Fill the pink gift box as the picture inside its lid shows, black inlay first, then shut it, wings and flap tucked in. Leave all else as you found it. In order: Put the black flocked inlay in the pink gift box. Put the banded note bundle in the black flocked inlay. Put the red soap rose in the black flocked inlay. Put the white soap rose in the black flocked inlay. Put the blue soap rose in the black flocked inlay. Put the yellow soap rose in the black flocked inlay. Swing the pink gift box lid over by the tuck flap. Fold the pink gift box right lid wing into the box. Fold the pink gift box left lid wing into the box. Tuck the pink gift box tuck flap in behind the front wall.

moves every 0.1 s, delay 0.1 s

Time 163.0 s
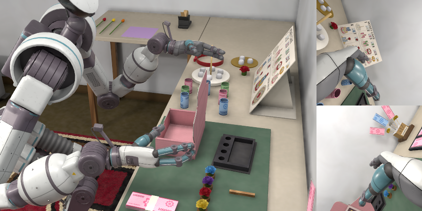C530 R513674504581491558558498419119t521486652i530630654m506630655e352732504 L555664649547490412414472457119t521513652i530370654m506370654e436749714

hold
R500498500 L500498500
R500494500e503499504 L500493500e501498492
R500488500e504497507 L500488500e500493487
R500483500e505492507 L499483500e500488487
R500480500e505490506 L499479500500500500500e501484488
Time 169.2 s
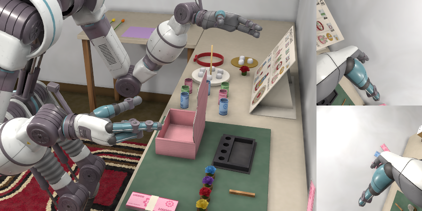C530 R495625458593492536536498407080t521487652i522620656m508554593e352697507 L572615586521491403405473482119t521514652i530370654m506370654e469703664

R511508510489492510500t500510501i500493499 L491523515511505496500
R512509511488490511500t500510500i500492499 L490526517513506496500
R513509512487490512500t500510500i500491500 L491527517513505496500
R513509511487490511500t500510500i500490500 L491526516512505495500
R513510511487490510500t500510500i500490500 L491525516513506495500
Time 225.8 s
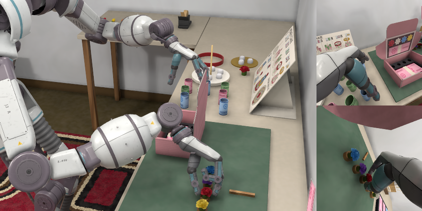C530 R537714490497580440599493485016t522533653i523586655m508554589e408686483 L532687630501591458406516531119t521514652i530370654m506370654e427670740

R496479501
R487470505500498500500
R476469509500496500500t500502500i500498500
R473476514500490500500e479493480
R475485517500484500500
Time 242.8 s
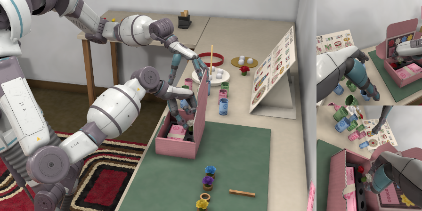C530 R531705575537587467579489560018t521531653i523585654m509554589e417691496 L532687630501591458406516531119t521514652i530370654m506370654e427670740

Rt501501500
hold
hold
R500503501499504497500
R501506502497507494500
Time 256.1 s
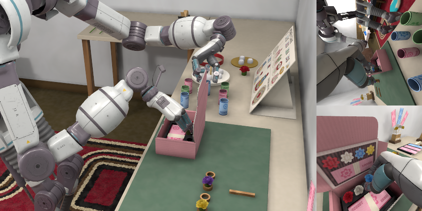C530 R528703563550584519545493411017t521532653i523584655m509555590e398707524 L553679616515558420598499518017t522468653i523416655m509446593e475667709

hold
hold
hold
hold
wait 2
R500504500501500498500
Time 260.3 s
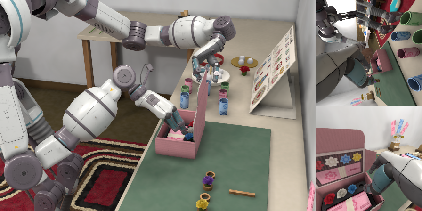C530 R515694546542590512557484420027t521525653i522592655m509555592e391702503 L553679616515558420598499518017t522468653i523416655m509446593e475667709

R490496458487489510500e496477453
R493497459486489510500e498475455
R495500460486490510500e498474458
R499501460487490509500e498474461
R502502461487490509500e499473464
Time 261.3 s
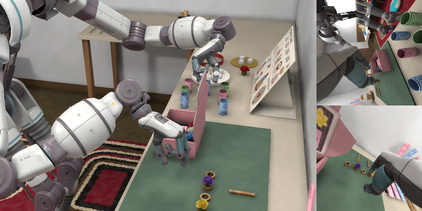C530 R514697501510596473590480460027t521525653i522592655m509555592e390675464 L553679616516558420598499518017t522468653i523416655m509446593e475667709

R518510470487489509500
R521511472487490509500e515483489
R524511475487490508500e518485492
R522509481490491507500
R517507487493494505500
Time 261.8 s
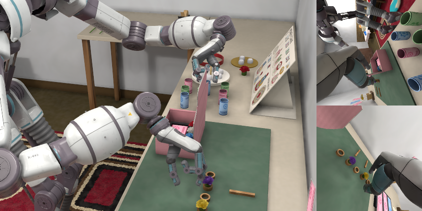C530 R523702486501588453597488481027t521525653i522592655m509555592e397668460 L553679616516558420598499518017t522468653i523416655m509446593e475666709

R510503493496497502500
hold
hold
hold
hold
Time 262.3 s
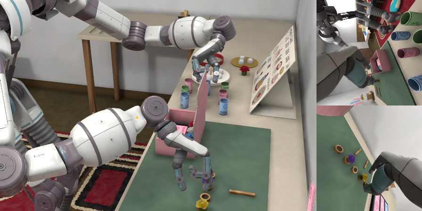C530 R527703484500586449598491485027t521525653i522592655m509555592e400667459 L553679616515558420598499518017t522468653i523416655m509446593e475667709

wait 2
R509506496
R517512491500501501500
R516516489
R510517489500500501500
R504517491
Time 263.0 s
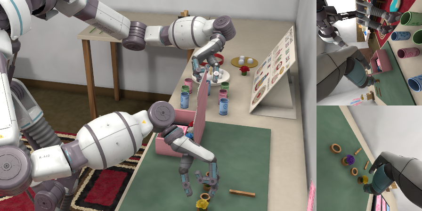C530 R532709480499586449598492484027t521525653i522592655m509555592e404668462 L553679616515558420598499518017t522468653i523416655m509446593e475667709

R501514493500500500500
R500508496
hold
R500500500
hold
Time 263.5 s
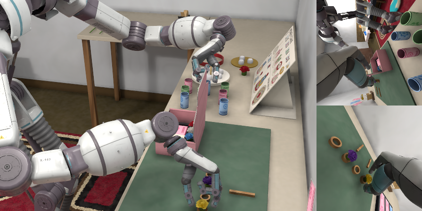C530 R533714477498586449598493484027t521525653i522592655m509555592e403669462 L553679616515558420598499518017t522468653i523416655m509446593e475667709

Rt500502500i500498500
Rt501505500i501495500
Ri501495500
Rt500504500i500495500
Rt500503500i500495500
hold
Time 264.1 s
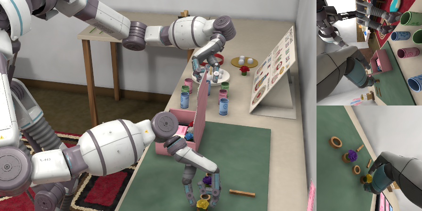C530 R533714477498586449598492484019t522530653i522586655m509555592e403669462 L553679616515558420598499518017t522468653i523416655m509446593e475667709

Rt499500500i500498500
Rt500500499m500500498
hold
Rt500503500i500498500m500500498
hold
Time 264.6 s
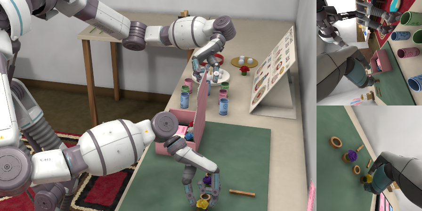C530 R533714477498586449598492484019t521530653i523585655m509555591e403669462 L553679616515558420598499518017t522468653i523416655m509446593e475667709

Rm500500499
Rt501502500i500498499
hold
hold
hold
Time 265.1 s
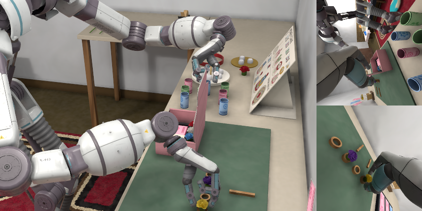C530 R533714477498586449598492484018t521531653i523584655m509555590e403669462 L553679616515558420598499518017t522468653i523416655m509446593e475667709

R499490500
R496479502e500491492
R486470506500499500500
R475468514500497500500
R471474527500493500500
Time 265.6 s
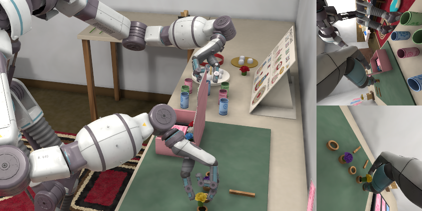C530 R529704479499586449599492486018t522531653i523584655m509555590e400665458 L553679616515558420598499518017t522468653i523416655m509446593e475667709

R472481539499489500500
R475487547499487499500
R479489550499486500500e495500498
R483491552499485500500e501501501
R488490552499485500500e506504505
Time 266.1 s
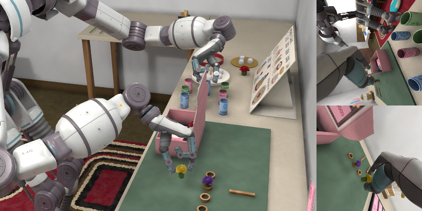C530 R517695500511585449599491505018t522531653i523584655m509555590e395664456 L553679616515558420598499518017t522468653i523416655m509446593e475667709

R492492553500486500500e511508509
R497493554500486499500e516509512
R501495554500486499500
R505495553500486500500
R509497553500486500500
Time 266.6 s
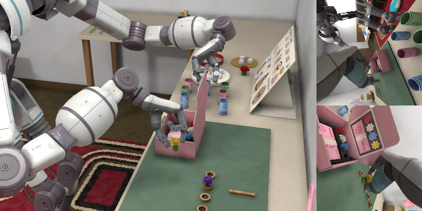C530 R515691532527584453593489535018t522531653i523584655m509555590e405670464 L553679616515558420598499518017t522468653i523416655m509446593e475667709

R512499551499487499500e528510521
R513506543500489499500e524508519
R514513533500491500500e515508516
R512521517e504507510
R510525503501498499500
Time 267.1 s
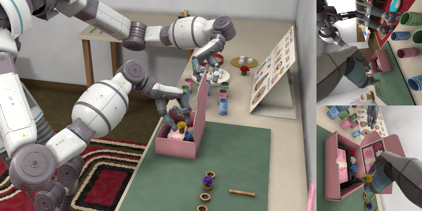C530 R522694555536583458584490553018t522531653i523584655m509555590e416675474 L553679616515558420598499518017t522468653i523416655m509446593e475666709

R507527496
R505523495
R503514497
R501505499
R500500500500500500500
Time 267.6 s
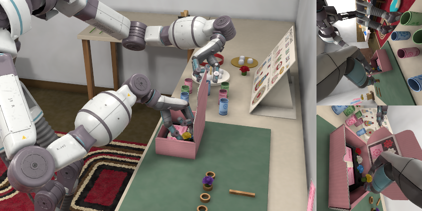C530 R525705554537583459584489554018t522531653i523584655m509555590e412677474 L553679616515558420598499518017t522468653i523416655m509446593e475667709

R500500500
hold
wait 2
R501504501
R502508501501499500500
R502509501
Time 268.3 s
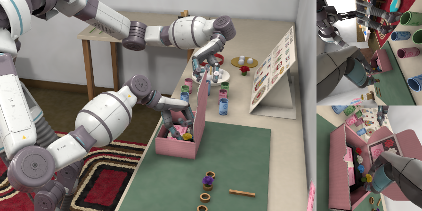C530 R526707554537584460583489554018t522531653i523584655m509555590e412677474 L553679616515558420598499518017t522468653i523416655m509446593e475667709

R501508499
R500508500
R500507500
R500507500
R500507500
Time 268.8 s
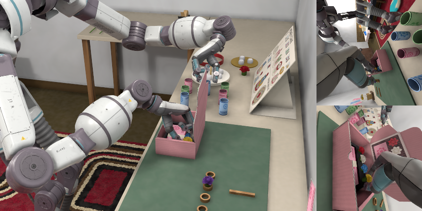C530 R526711554537584460583489554018t522531653i523584655m509555590e411678475 L553679616515558420598499518017t522468653i523416655m509446593e475667709

R500504500
hold
hold
Rt500501500i500499500
Rt501500500i500499500
Rt500499500i500501500
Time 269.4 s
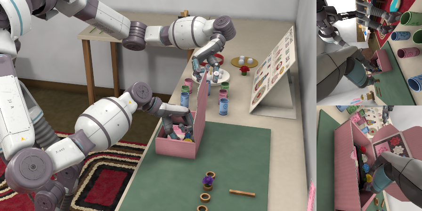C530 R526712554538584460583489554018t522531653i523584655m509555590e410679475 L553679616515558420598499518017t522468653i523416655m509446593e475667709

Rt500499500
Rt500499500i500502500
Rt500498500
Rt500498500i500502500
Rm500500501
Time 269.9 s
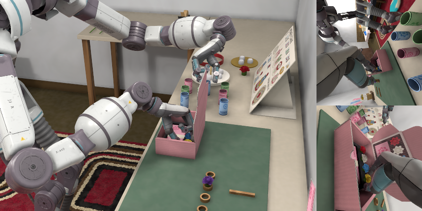C530 R526712554538584460583489554021t522529653i523586655m509555590e410679475 L553679616515558420598499518017t522468653i523416655m509446593e475667709

Ri500502500m500500502
hold
Rm500500502
hold
R500499500
hold
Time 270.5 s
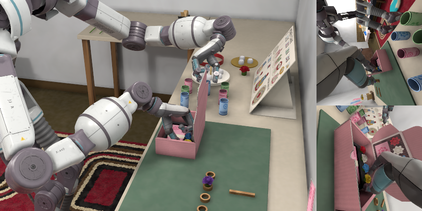C530 R526712554538584460583489554023t522528653i523588655m509554592e410679475 L553679616515558420598499518017t522468653i523416655m509446593e475667709

hold
hold
R498492502i499500500
R496483503e506495496
R494474504e508492495
R491469504501500500500
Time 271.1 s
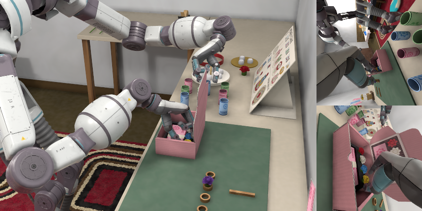C530 R525706555538584460583488554023t522528653i522589655m509554593e412677474 L553679616515558420598499518017t522468653i523416655m509446593e475667709

R490468502505503501500
R489473498510506503500
R491480494513507503500
R493486492514508503500
R494490492515508503500
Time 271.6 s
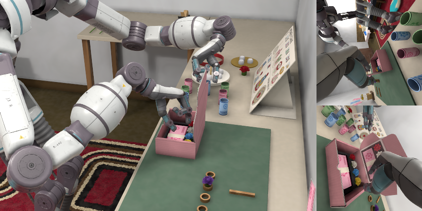C530 R520692555532590471588483545023t522528653i522589655m509554593e410676472 L553679616515558420598499518017t522468653i523416655m509446593e475667709

R494490492515508503500e487500494
R494489491515509503500e487500493
R493490491515509503500e486501495
R493491492515508503500
R494490492514508502500
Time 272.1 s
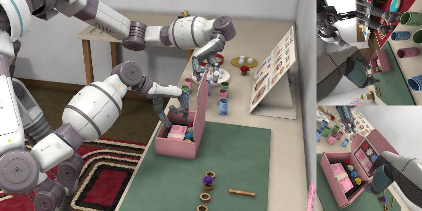C530 R516687551524597494595478524023t522528653i522589655m509554593e402676469 L553679616515558420598499518017t522468653i523416655m509446593e475667709

R495492493511507502500
R496495495508505502500
R498498498504502501500
hold
R500500500500500500500
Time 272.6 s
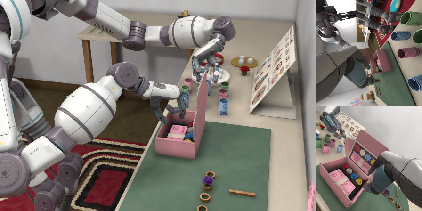C530 R513684549521597507597478512023t522528653i522589655m509554593e398677468 L553679616515558420598499518017t522468653i523416655m509446593e475667709

hold
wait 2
R499497503499495497500t500504500i501496500 L502501500
R498493507498490495500t500505500i501495500 L504503500499500501500
R497490509497486493500t500505500i501495500
R498489509496484492500t500504499i500496499
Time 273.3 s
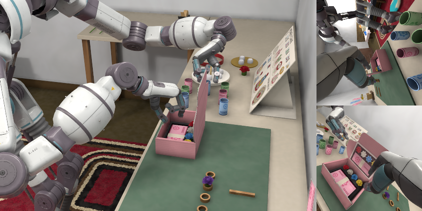C530 R513682551526596507594473522017t522532653i523585655m509554593e397674465 L554680616515557419598500518017t522468653i523416655m509446593e475667708

R497488509496484492500t501513497i502487497m500500497
R497488509496483492500t500499500i499500500m499500500
R497489509497483492500t500505499i501495499m500500499
R497488508497483492500t499495501i499505501m500500502
R496488507497483492500i499504501
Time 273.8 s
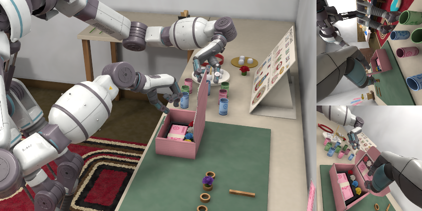C530 R512675557538592510577463551007t522538652i524577653m509555591e396666457 L554680616515557419598500518017t522468653i523416655m509446593e475667708

R495488506497483491500t499496501
R495488505497483492500
R495489504496483492500
R496488503496483492500
R496488503497483492500
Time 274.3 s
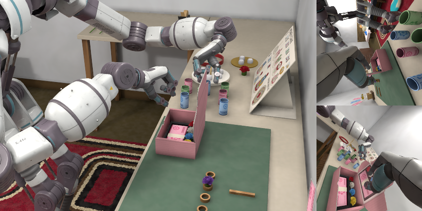C530 R510669560547587515554458573013t521534653i523582655m509555593e396655450 L554680616515557419598500518017t522468653i523416655m509446593e475667708

R496488502497483492500
R496489501496483492500
R496488499496482492500
R497488499497482493500
R499488499497483493500
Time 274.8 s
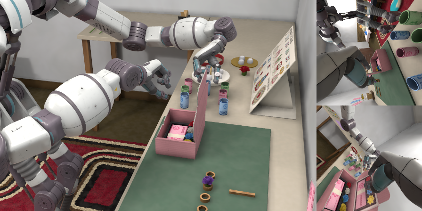C530 R508662561554580525521458588013t521534653i523582655m509555593e398641443 L554680616515557419598500518017t522468653i523416655m509446593e475667708

R500488499496483492500
R501488498496483492500
R502487497496483492500
R504488497496483492500
R506489497496483492500
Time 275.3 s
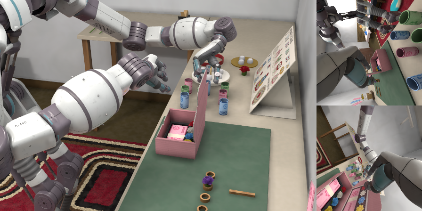C530 R508655560556574539482465592013t521534653i523582655m509555593e403639443 L554680616515557419598500518017t522468653i523416655m509446593e475667708

R508489498496483492500e520502508
R509489497495483492500
R511490498495484492500
R513491498496484492500
R515492499496484492500
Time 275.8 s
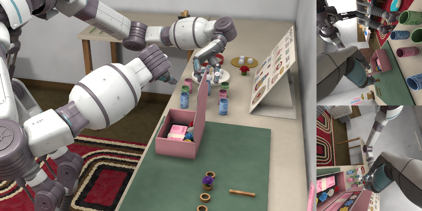C530 R513649560553568551449477583013t521534653i523582655m509555593e415641449 L554680616515557419598500518017t522468653i523416655m509446593e475667708

R517492499495484492500
R519494500495483492500
R520495501495483492500e535494516
R521497501495484492500e534492516
R522498501495484492500e533492518
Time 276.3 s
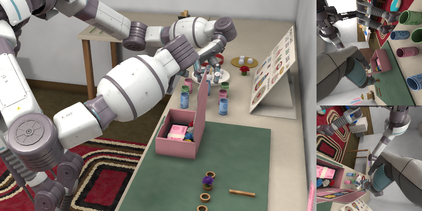C530 R521645560546565561425492566013t521534653i523582655m509555593e429640455 L554680616515557419598500518017t522468653i523416655m509446593e475667708

R522501502495484492500e532492520
R522504503495484492500
R522507503495484492500
R522508503495485492500
R518507502496488494500
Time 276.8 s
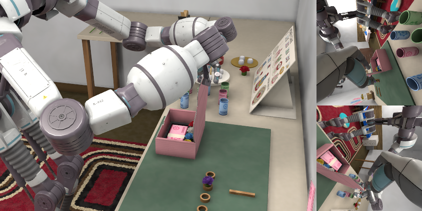C530 R532646561535563569408509539013t521534653i523582655m509555593e447636466 L554680616515557419598500518017t522468653i523416655m509446593e475667708

R513505502497492495500
R507503501498496497500
hold
hold
hold
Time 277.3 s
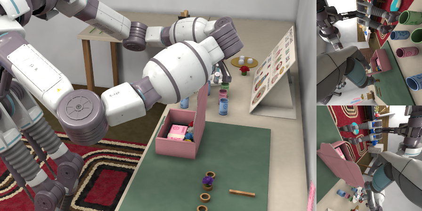C530 R538648562530564571405517525013t521534653i523582655m509555593e454634472 L554680616515557419598500518017t522468653i523416655m509446593e475667708

hold
R501508502t500502500i500499500
R502515505t500501500
R503518506499500500500t501509498i501491498m500500498e500505503
R503517505t500501500i500499500m499500500e500503502
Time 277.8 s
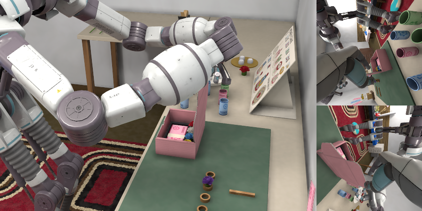C530 R538652563530564571405517525012t521536653i523581655m509555593e454636473 L554680616515557419598500518017t522468653i523416655m509446593e475667708

R503516505t500501500i500499500m500500501
R502515505500501500500t501510497i502490497m500500498
R501508503t500499501i500501501m500500501
Rt500502500i500498500m500500499
Rt500509498i501491498m500500497
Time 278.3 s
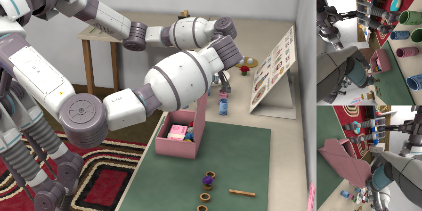C530 R540659565531564570405517526002t522542652i524575654m508554592e454638475 L554680616515557419598500518017t522468653i523416655m509446593e475667708

R500500500t499497501i499503501m500500501
Rt499496502i499504502m500500502
Rt500500501i500501500m500500502
Rt502518495i503482494m500500497
Rt500502500i500499500m500500501
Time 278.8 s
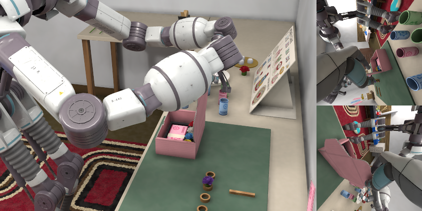C530 R540659565531564570405517526000t522544653i524572654m508554592e454638475 L554680616515557419598500518017t522468653i523416655m509446593e475667708

Ri499506502m500500501
Rt501509497i501494498m500500499
Rt503525491i504477491m500499496
Rt504531486i506471486m500500496
Rt503528487m500500496
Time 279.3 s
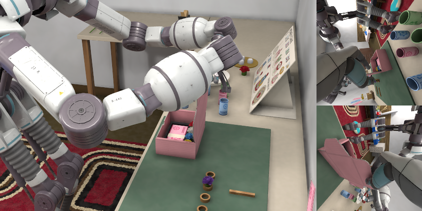C530 R540659565531564570405517526000t522550652i525568653m508554590e454638475 L554680616515557419598500518017t522468653i523416655m509446593e475667708

Rt503528487m500500496
Rm500500496
Rm500500496
Rm500500496
hold
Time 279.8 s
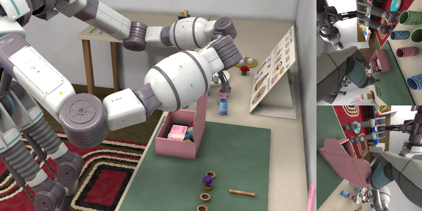C530 R540659565530564570405517526000t522551651i525568653m509554583e454638475 L554680616515557419598500518017t522468653i523416655m509446593e475667708

Ri505473487m500500497
hold
Rm500501498
hold
R500501499500500498500
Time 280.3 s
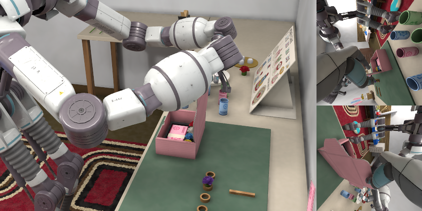C530 R540659565530564570405517526000t523551651i526568653m509555579e454638475 L554680616515557419598500518017t522468653i523416655m509446593e475667708

R496501500498500494500
R492502502497500490500
R488504502496500486500
R486505503496500483500
R486506503495500482500e479502481
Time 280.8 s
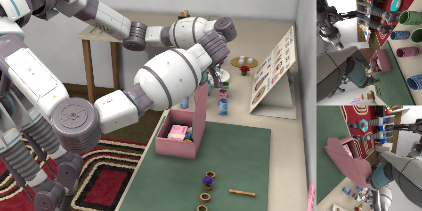C530 R536659566541561567409534525000t522551651i526568653m509555579e450639471 L554680616515557419598500518017t522468653i523416655m509446593e475667708

R487507503495500482500e479501482
R487508502495499482500
R487508502495499483500
R487508502495500483500
R487508502495500482500
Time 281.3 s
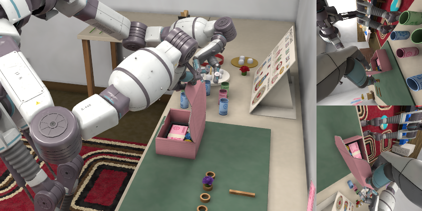C530 R529661568561549562427566519000t522551651i525568653m509555579e436641461 L554680616515557419598500518017t522468653i523416655m509446593e475667708

R488509502495500482500
R488510502496500482500
R489511501496500482500
R490512501495500482500
R490513501495500482500
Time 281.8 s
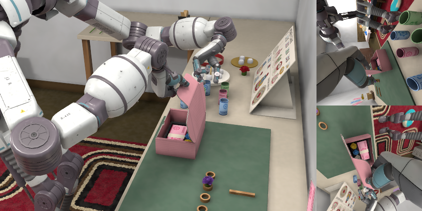C530 R523665570574532559453588512000t523550652i526568653m509555579e425646456 L554680616515557419598500518017t522468653i523416655m509446593e475667708

R490513501495500482500
R490513501495500482500
R490512501495500482500
R490512501495500482500
R491512501496501482500
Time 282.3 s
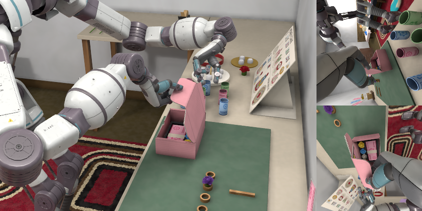C530 R519669571581513558481598503000t523551652i526568653m509555579e415651454 L554680616515557419598500518017t522468653i523416655m509446593e475667708

R491512501496501482500
R492512500495500482500
R495512499495500482500
R498512499496501482500
R499512499496501481500
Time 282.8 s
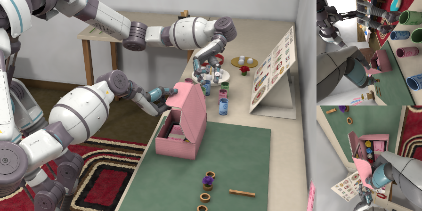C530 R515674572581489558517598494000t523550652i526568653m509555579e399663456 L554680616515557419598500518017t522468653i523416655m509446593e475667708

R499512499495500481500
R500511498495500482500
R503510498496501482500
R505509497496501481500
R505509497495500481500
